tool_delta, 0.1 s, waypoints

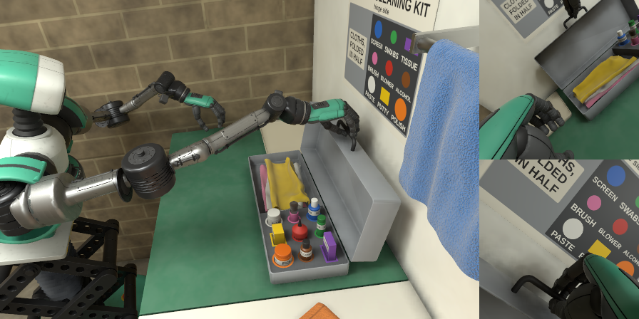R 244 451 790, 58 81 5, 81 -58 8, 1, tips 15 37 124, 21 54 125, 3 54 125, -13 55 123, -28 51 109. L -149 547 1067, 24 97 -6, -96 25 11, 37, tips 15 -21 125, 21 -73 125, 4 -73 125, -12 -73 121, -28 -76 109. Base. Camera 707, -5 55 84, 100 10 0

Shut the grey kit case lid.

R502484482500500501499t502515495i500492497m500495498r501494498l500499500 L500500500499500499501t499501499i500499500m500499499l500500500 B500500500
